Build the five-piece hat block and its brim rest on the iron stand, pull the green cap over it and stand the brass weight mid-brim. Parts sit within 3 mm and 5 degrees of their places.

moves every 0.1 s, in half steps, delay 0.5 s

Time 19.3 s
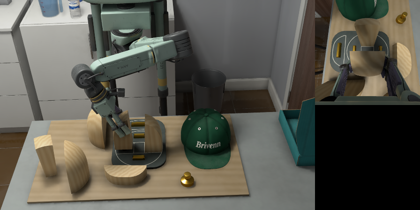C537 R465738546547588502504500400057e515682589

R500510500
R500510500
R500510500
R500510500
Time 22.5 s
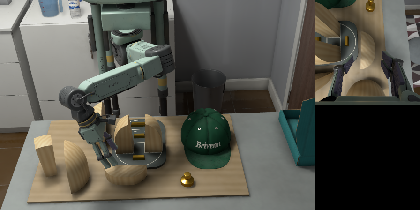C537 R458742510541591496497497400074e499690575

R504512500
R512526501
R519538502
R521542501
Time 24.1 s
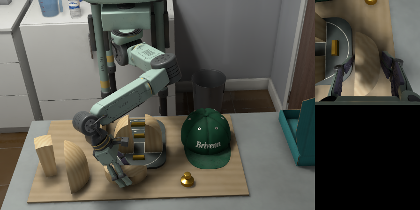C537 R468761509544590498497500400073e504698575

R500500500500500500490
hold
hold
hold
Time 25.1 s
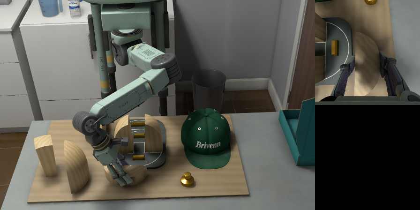C537 R468761509544590498497500400055e504698575

R502380517502522499500
R503392530501538497500
R504410540499552498500
R506436548500562500500
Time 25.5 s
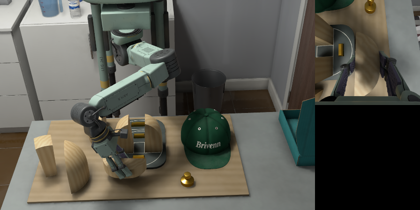C537 R468749509543590498497500400055e503694576

R507458550503566501500
R507476550502568499500
R506486553500570500500e574520560
R506494553501568502500
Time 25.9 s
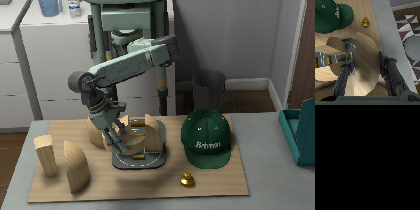C537 R468725514543590489475500403055e505683582

R506498553503568501500
R504500554503570501500
R504500554503570501500
R505500555501570502500
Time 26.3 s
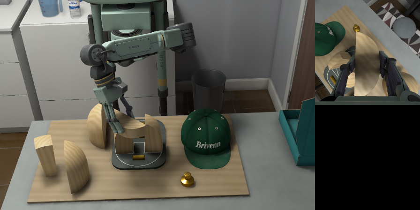C537 R470717525533589469432500427055e518677596

R504498554501570502500
R504498554502568499500
R504500554502568499500e529574523
R504500554501568502500
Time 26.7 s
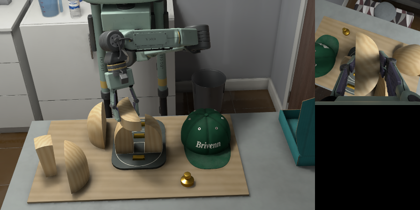C537 R471716536513590458405500470055e533686608

R504500554503570501500e523560529
R505500555503570501500e517538534
R503502556503570501500e514530533
R505508555503568501500e512530530
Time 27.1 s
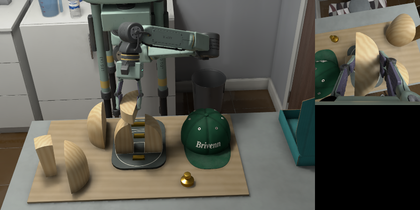C537 R472715548491590457402501521055e544699618

R505518555503568501500e510526529
R505534555503568501500e511532530
R505548551503566501500e510530533
R505562542501554502500e508530534
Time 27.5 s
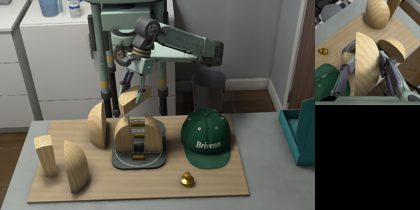C537 R473715560471590467426501567055e549712624

R502572532500540500500
R503578523500528500500e503540530
R502580513502516499500e503540530
R501580506502508499500e500550522
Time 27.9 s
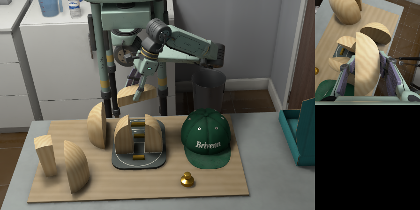C537 R474720572459590486468500595055e551718631

R501578502e496552520
R501560502
R501542502
R500522500
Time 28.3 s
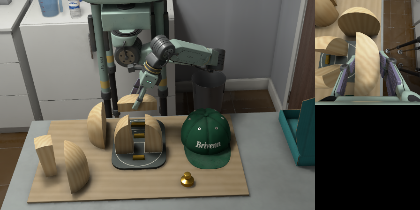C537 R475736579456590498494500600055e552727638

hold
hold
hold
hold
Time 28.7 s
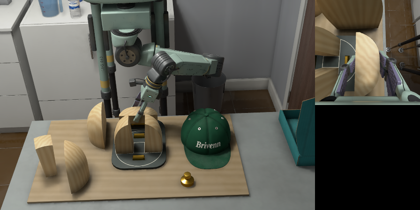C537 R475751579456590500497499600055e552737642

R500502500
R501506502
R502510504
R502510504
R501510502497502499500
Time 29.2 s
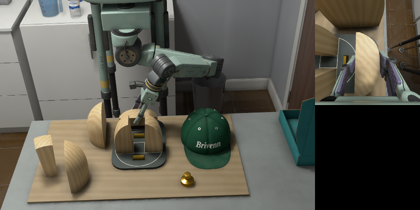C537 R475753579456590499497499600055e552739643

R501512502
R500512500
R502510499
R502510499
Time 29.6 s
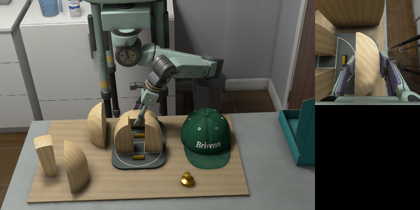C537 R475755580456590499497499600055e551740644

R500510500
hold
R500504500500500500514
hold
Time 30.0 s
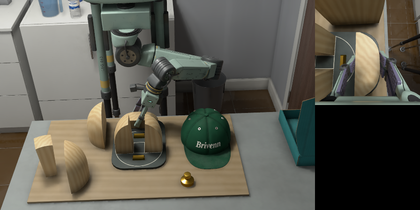C537 R475758580456590499498500600055e551742645

R500504500500500500500
hold
hold
hold
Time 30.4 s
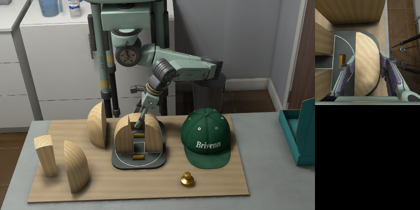C537 R475758580456590499497500600055e551743645

hold
hold
R509482500
R518460500
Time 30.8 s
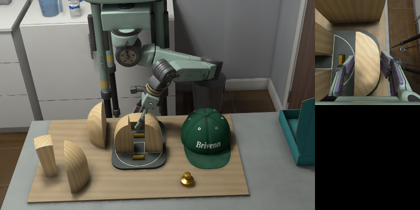C537 R475759580456590499497500600069e551743646

R530432498499502498500
R536412496497504495514e514406506
R531402485493508486500e512384492
R521398474486512476500e502372481
R498418461477520467500e489368470
R477440449469524460500
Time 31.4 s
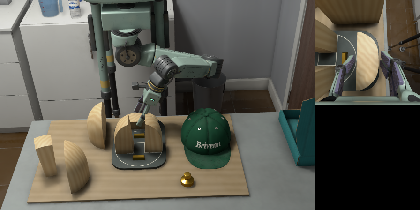C537 R478753580457590499497500600069e551741646

R457464439464528458500
R444476432457532459500
R431480423456538461500
R420480415459544467500e457460408
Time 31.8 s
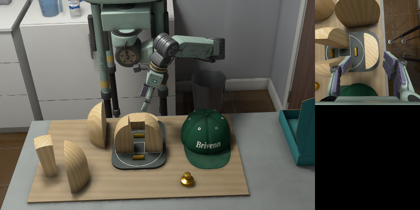C537 R484732576469595494505508600083e553718644

R413480409470548475500e452478399
R411480410482550482500e447486401
R411480410496552488500
R408480409509554491500
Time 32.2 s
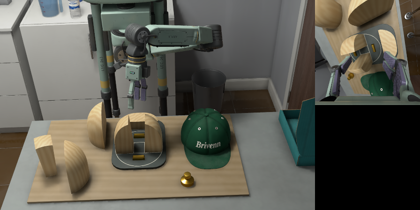C537 R474724562495596471533529590083e548698631

R411480410524554490500
R415484417536552487500
R420494423541548484500
R432508435539542483500
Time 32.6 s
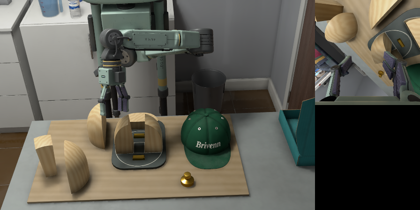C537 R455720543497589455567535566083e537691610

R448530450531532485500e389502438
R464550464523524489500
R481554480512512492500
R494546492503504496500
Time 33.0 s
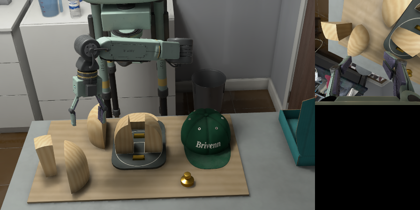C537 R434715523493598482592514537083e509687582

R502526499
hold
hold
hold
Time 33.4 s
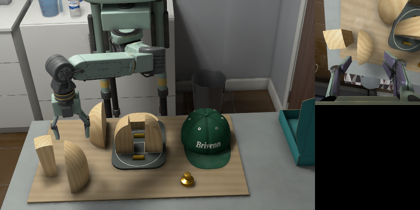C537 R426722516499600500598501521083e492688573

R500516500
R500536500
R500552500
R500558500
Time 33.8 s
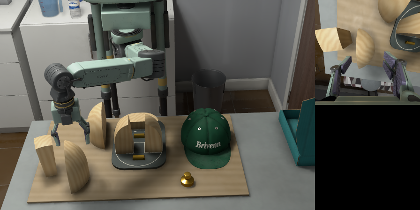C537 R426727515500600500598500520083e492691572

R500562500499500503500
R500558500
R500550500500500500500
R498534501
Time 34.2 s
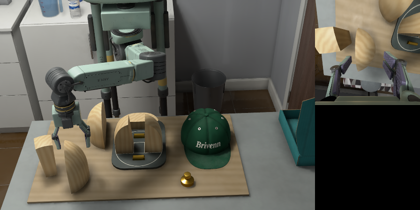C537 R426732515500600500598500521083e493692571

R498518501
hold
hold
R500500500500500500460
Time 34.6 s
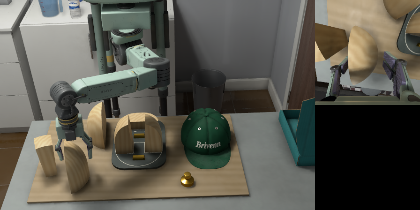C537 R426746515500600500598500521083e496700570

R500500500500500500460
R500500500500500500460
R500500500500500500460
R500500500500500500460
R500500500500500500460
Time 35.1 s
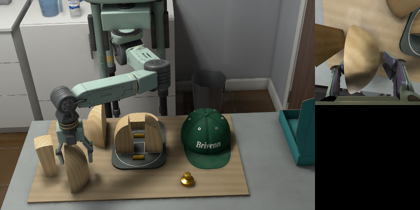C537 R426748515500600500598500520083e496701570

R500500500500500500490
R500500500500500500490
R500500500500500500490
hold
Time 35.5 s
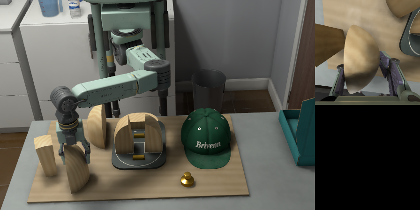C537 R426748515500600500598500520061e496701570

hold
hold
hold
R503482501
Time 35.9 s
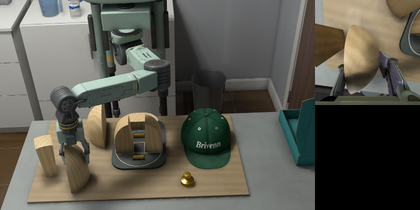C537 R426748515500600500598500520061e496701570

R506458504500498500500
R512426512500490500500
R523406524500480500500
R541400538500468500500
R554402551500456500500
R567410563500448500500
R572418569500442500500
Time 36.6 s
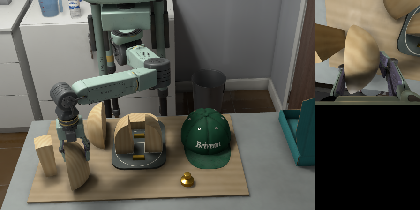C537 R427742516500600500598500522060e496699571

R577424571501440502500
R578430573503438501500
R579434575502438499500
R580434577502436499500e549452596
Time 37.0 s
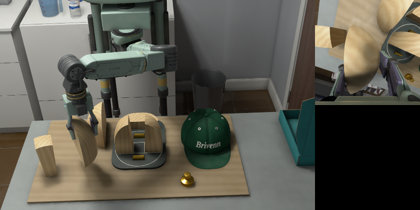C537 R436722525500600499588501547060e502688577

R580446577502436499500e549464599
R579466575502436499500e553496581
R569500564502446499500e553518567
R554530551502458499500
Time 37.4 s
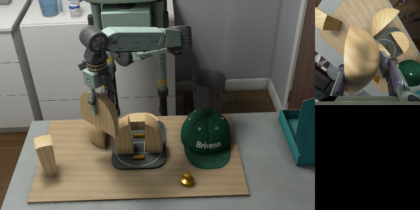C537 R452707540499600499559501581060e516678593

R537556535502470499500
R520568519500482500500
R512578510500490500500
R504578505
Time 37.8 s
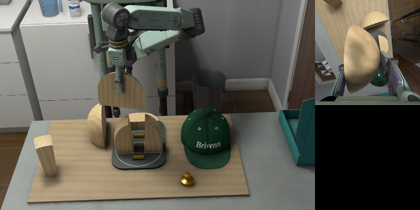C537 R469698556500600499517501599060e527672612

R501578502
R500578500
R500576500
R501574502
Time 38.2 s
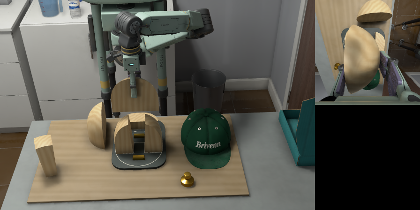C537 R476711562501600499497501600060e536678622

R501556502
R500540500
R500518500
hold
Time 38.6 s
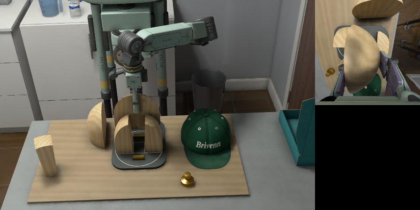C537 R476728562501600500497500600060e540685623

hold
hold
hold
R500498500
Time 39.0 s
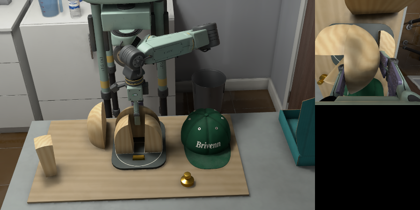C537 R477740563501600500497500600060e543691622

R501504497
R502508495
R502508495
R501508497e501498502
R502508499e501500502
R500508500e500500500
R500508500
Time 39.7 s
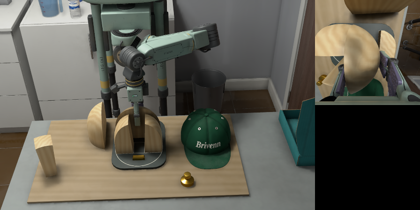C537 R477741562501600500497500600060e543692622

R500508500
R500508500
hold
R500502500501500502515
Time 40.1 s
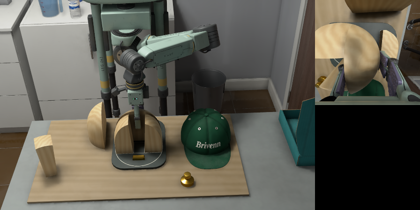C537 R477743562500600500497500600060e543693622

hold
hold
hold
hold
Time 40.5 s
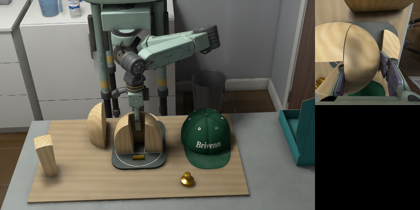C537 R477745562501600500497500600060e543693622

hold
hold
hold
R500480500
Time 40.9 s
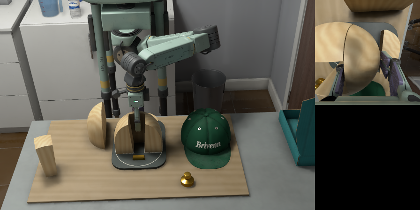C537 R477746561500600500497500600072e544694622

R500456500498498501500
R496426502496494502500
R492404502495490503508
R484404503489484505500
R475416503484474508500
R465446506476462510500e502490517
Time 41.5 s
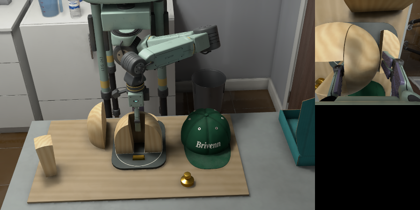C537 R477744561500600500497500600076e543693622

R455476509468452511500e506504517
R447498510468444511500e505508506
R444504514473438513500e496502487
R440508514485436519500e492510457
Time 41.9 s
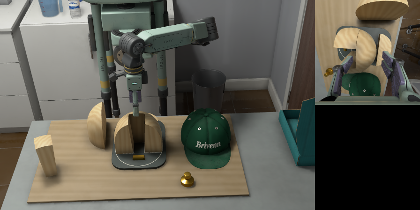C537 R475726562497600495489505599079e541685625

R438510515492436524500e484506445
R435512517499434525500e475500436
R435512518503434525500e466492436
R435510518509434522500e456482433
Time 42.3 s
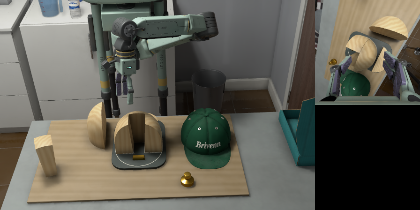C537 R466719564496596472456523587084e542684628

R440510518513434518500e445484425
R445512516515440513500e446498422
R453518512514448511500e450498440
R465522506511464508500e467496465
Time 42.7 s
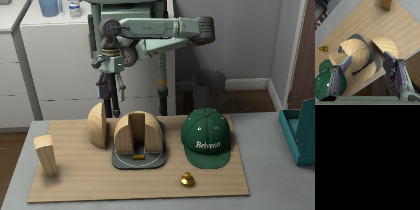C537 R453721567498593463418519554084e538684618

R480522501507478505500e483508475
R493514499e494514483
R497506499501498502500
hold
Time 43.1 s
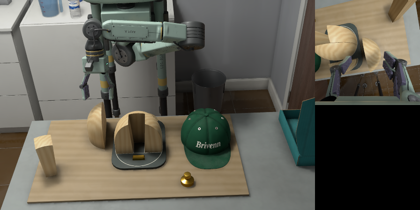C537 R440723571501596470401505511084e527681602

hold
R503516496
R503534492
R501548488
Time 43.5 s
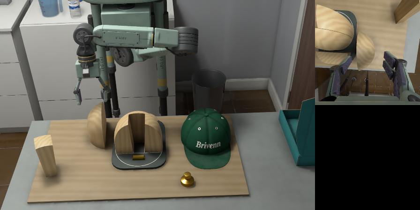C537 R434727572503597476400501492084e522682596

R500556487498500501500
R502558486
R502556486
R501546488
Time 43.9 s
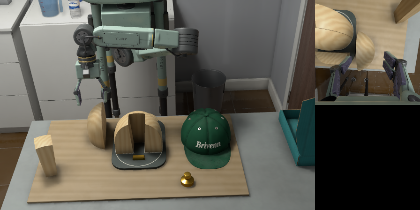C537 R435730571502597477400500492084e522684595

R501534493
R500518496
hold
R500500500
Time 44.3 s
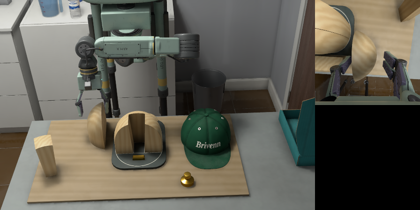C537 R435740569502597476400500492084e523687594

R500500500500500500460
R500500500500500500460
R500500500500502500460
hold
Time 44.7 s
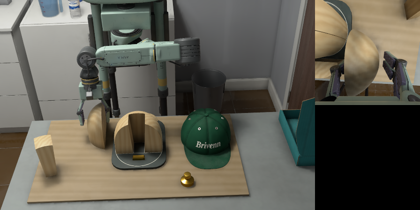C537 R435748567502597476400500492084e524690593

R500500500500500500500
Re500506496
R500500500500500500460
R500500500500500500460
R500500500500500500460
R500500500500500500460
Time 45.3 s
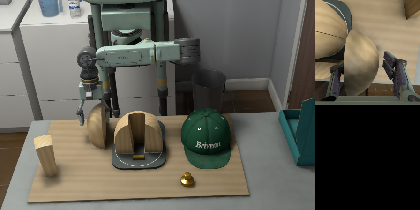C537 R435748567502597476400500492083e524690593

R500500500500500500490
R500500500500500500490
R500500500500500500490
hold
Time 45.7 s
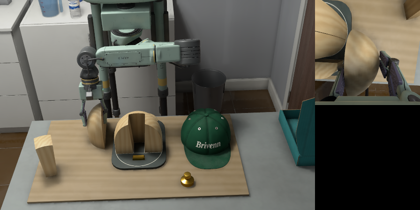C537 R435748567502597476400500492061e524691592

hold
hold
hold
R500480500
